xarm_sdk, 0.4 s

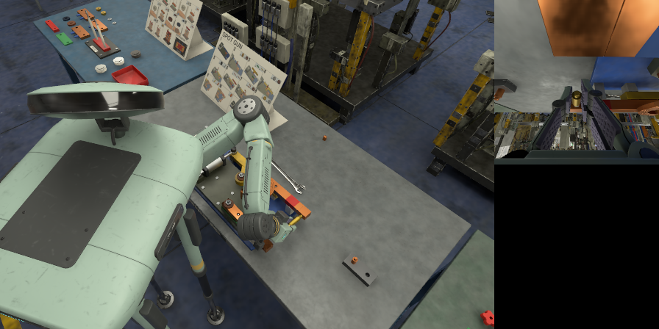R 251 -419 71, 53 -35 -77, 54 84 0, 14. Base. Camera -253 -421 1005, 60 17 -79, 27 -96 0
arm.set_servo_cartesian([250.6, -418.8, 70.6, -179.8, 39.3, 147.2])
arm.set_gripper_position(102)
base.move(0.0, 0.0, 0.0)

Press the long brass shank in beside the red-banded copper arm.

arm.set_servo_cartesian([255.2, -421.1, 71.4, -179.8, 39.4, 147.2])
arm.set_gripper_position(51)
base.move(0.0, 0.1, 0.0)
